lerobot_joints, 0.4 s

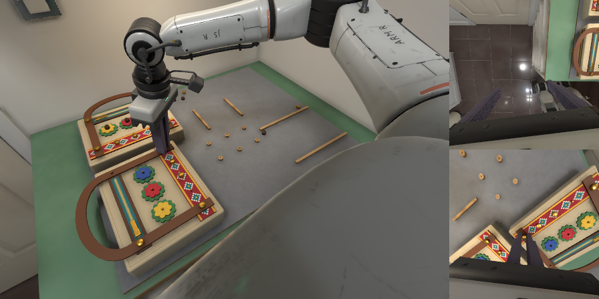R joints 101 40 -106 94 -84 74 17, 515 -182 82, 8 7 -99, -59 81 1, 12. L joints 145 60 -126 113 118 -93 45, 380 300 247, 0 0 -100, 0 -100 0, 128. Torso joints 371. Base. Head -41 48. Camera 129 -52 488, 50 -44 -75, -66 -75 0
{"right_j1.pos": 100.6, "right_j2.pos": 39.7, "right_j3.pos": -105.7, "right_j4.pos": 94.1, "right_j5.pos": -83.9, "right_j6.pos": 74.4, "right_j7.pos": 17.0, "right_grip.pos": 10, "left_j1.pos": 144.8, "left_j2.pos": 59.6, "left_j3.pos": -125.6, "left_j4.pos": 112.6, "left_j5.pos": 118.3, "left_j6.pos": -93.4, "left_j7.pos": 45.4, "left_grip.pos": 100, "t1.pos": 370.7, "forward.pos": 0.0, "left.pos": 0.0, "turn_left.pos": 0.0, "pan.pos": -41.5, "tilt.pos": 48.2}

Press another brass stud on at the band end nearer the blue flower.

{"right_j1.pos": 98.9, "right_j2.pos": 39.3, "right_j3.pos": -106.3, "right_j4.pos": 93.4, "right_j5.pos": -85.0, "right_j6.pos": 72.9, "right_j7.pos": 16.9, "right_grip.pos": 0, "left_j1.pos": 144.4, "left_j2.pos": 59.2, "left_j3.pos": -125.7, "left_j4.pos": 112.0, "left_j5.pos": 118.3, "left_j6.pos": -93.3, "left_j7.pos": 45.2, "left_grip.pos": 100, "t1.pos": 370.4, "forward.pos": -0.1, "left.pos": 0.0, "turn_left.pos": 0.0, "pan.pos": -41.4, "tilt.pos": 48.2}
